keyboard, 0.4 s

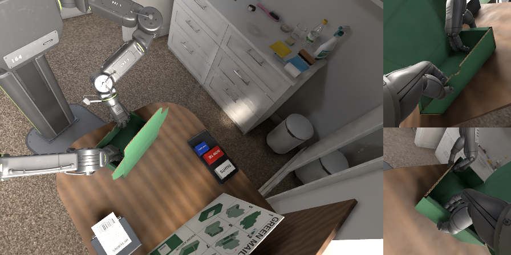R -146 853 294, -7 99 -11, 52 13 85, 35, tips 13 17 104, 17 63 105, 3 66 105, -11 62 102, -23 63 92. L -127 837 445, 0 100 -1, -72 1 69, 0, tips 14 -34 104, 17 -44 106, 4 -42 103, -11 -38 102, -23 -39 92. Base. Camera 888, 19 86 48, 98 -22 0

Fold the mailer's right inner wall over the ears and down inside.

R> a2 f8 s3 i4 l2 x22 thumb 0 5 -1 index 0 -3 0 middle 0 -4 0 ring 0 -3 -1 little 0 -2 0
